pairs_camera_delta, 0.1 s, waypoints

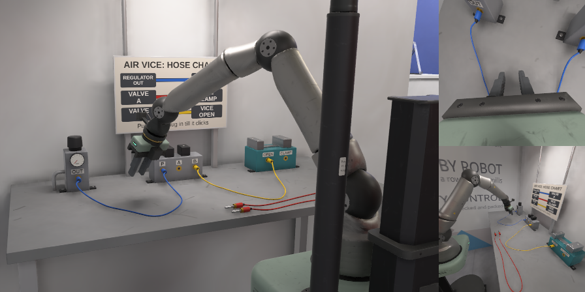R -249 76 1319, -44 79 42, 65 -5 76, 28. Base. Camera 438, 2 -98 -20

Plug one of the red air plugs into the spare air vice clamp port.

position x=+110 y=+6 z=-19 rotation rx=+1.2 ry=-23.1 rz=-9.9 | base forward=+0 left=+0 turn_left=+0.0
